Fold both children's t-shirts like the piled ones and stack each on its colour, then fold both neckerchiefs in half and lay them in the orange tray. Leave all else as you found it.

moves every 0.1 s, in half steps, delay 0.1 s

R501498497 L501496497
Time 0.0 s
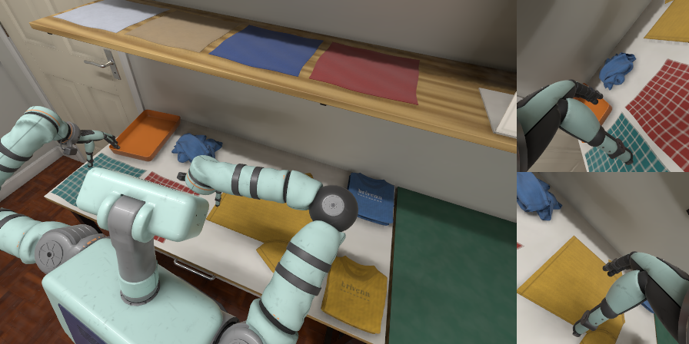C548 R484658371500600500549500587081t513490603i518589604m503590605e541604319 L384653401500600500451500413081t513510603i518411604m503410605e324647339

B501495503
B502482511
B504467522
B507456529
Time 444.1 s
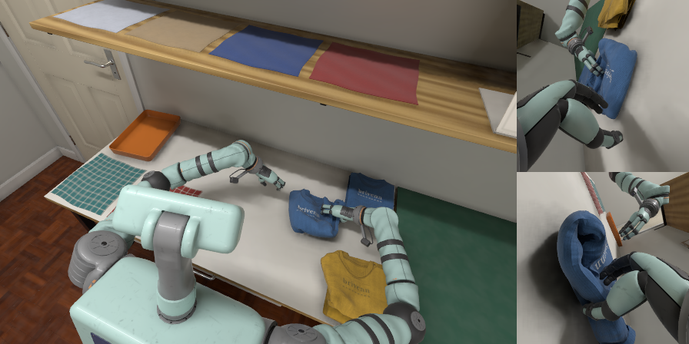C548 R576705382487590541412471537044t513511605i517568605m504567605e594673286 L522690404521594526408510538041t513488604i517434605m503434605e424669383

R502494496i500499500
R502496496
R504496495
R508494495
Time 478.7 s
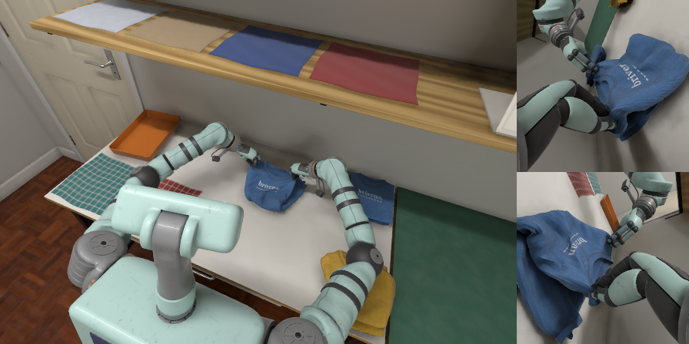C548 R544688415501593537411484543000t513534604i519541605m504536604e577662319 L504688431525593527407516532000t512469606i518457606m503457607e416665385

R489472479502500496500 L496472476504500502500
R489474476502500496500 L497472473504500502500
R487476473 L492474469
R485476467 L486478464
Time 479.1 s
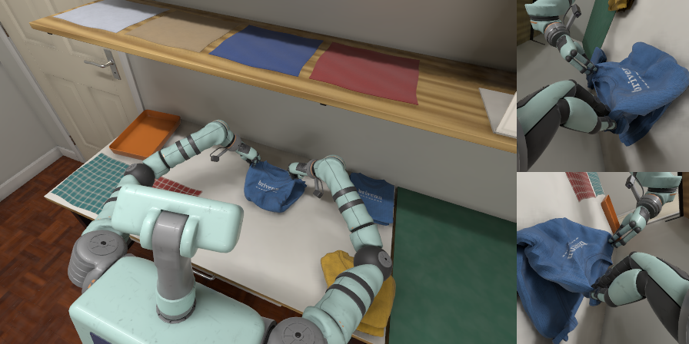C548 R542683410505592539411486544000t513534604i519541605m504536604e580660316 L504683426523592530406513532000t512469606i518457606m503457607e412662385

R485476462 L483478463500500500500
R485478462 L486478464
R485478462 L486478464
R486478464 L483478463
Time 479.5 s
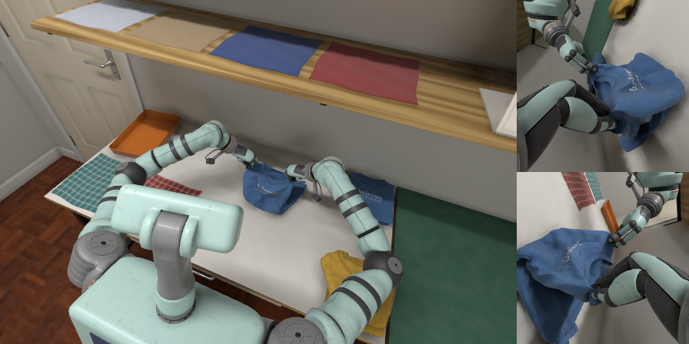C548 R539679403506592539411487544000t513534604i519541605m504536604e584657311 L501678418523592531406513532000t512469606i518457606m503457607e406660385

R484478465 L485476462
R483480463 L485478462
R482488457 L483488459
R481498453 L481500453
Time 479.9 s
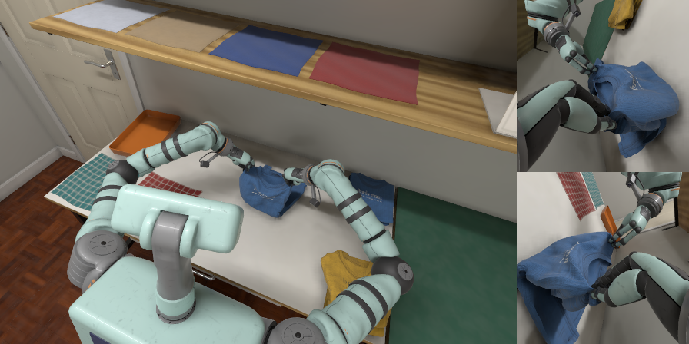C548 R535674394506592539411487544000t513534604i519541605m504536604e589655306 L497674409523592531406513532000t512469606i518457606m503457607e399658384

R480504451 L480504451
R479504449e514492477 L479502449
R479504449 L479502449
R481504453 L480504451
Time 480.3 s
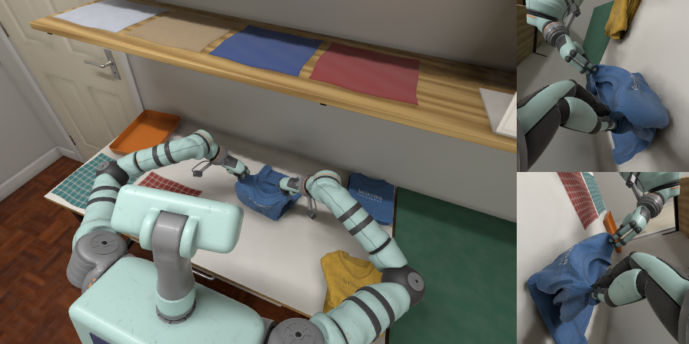C548 R531675383506592539411487544000t513535604i519541605m504536604e592653299 L493675399523592531406513532000t512469606i518457606m503457607e392658382

R483510459 L483512459
R484516465 L485518467
R486522468 L486520468
R486522468 L486520468
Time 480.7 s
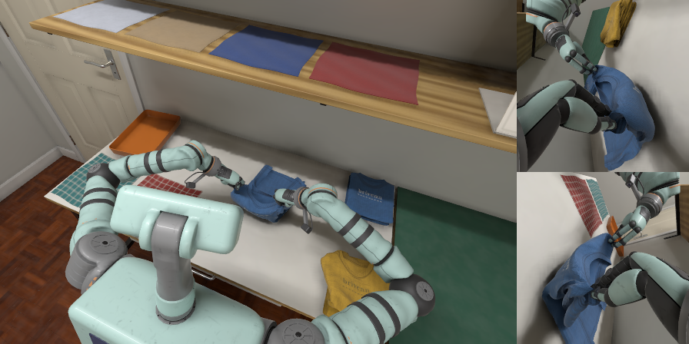C548 R528678375505592539411486544000t513535604i519541605m504536604e594654296 L489678391523592531406513532000t512469606i518457606m503457607e388659381

R486520468 L485520467
R485520467 L487520465
R485520467 L488520467
R486520468 L486520468
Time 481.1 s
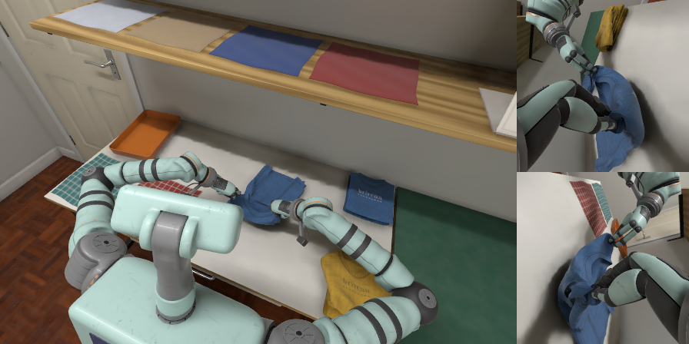C548 R524684367505592539411487544000t513535604i519541605m504536604e595657291 L486684383523592531406513532000t512469606i518457606m503457607e383662378

R489524472 L488524470
R490528473 L490528473
R490528473 L489528476
R490528473 L488528474
